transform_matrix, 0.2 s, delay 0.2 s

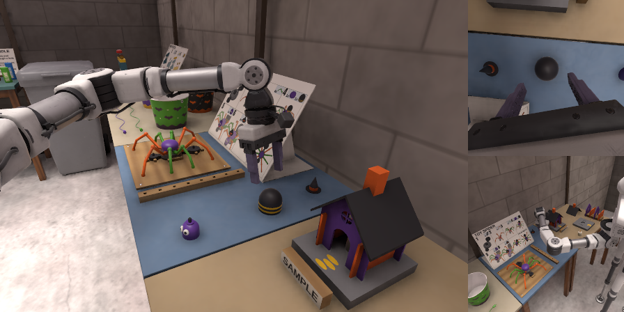R 755 -92 96, 1 -21 -98, -100 -1 -1, 76. Base. Camera 315 -437 414, 62 64 -45, 72 -69 1
matrix: 0.007 -1.000 0.008 0.755 -0.978 -0.009 -0.211 -0.092 0.211 -0.006 -0.978 0.096; gripper: 0.076
base: 0.000 0.000 0.000

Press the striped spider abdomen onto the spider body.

matrix: 0.007 -1.000 0.008 0.754 -0.977 -0.008 -0.211 -0.103 0.211 -0.007 -0.977 0.048
